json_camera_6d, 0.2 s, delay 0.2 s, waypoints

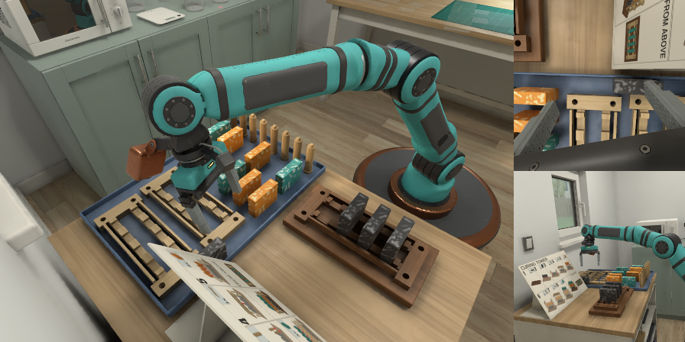R -71 70 612, 28 78 56, -47 62 -63, 104. Camera 1436, -1 -71 -70
{"arm": {"position": [-0.071, 0.070, 0.612], "rotation": [0.839, 0.086, -0.538, -0.466, 0.624, -0.627], "gripper": 0.104}}

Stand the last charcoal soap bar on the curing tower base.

{"arm": {"position": [-0.116, 0.127, 0.619], "rotation": [0.673, 0.175, -0.718, -0.684, 0.515, -0.516], "gripper": 0.104}}
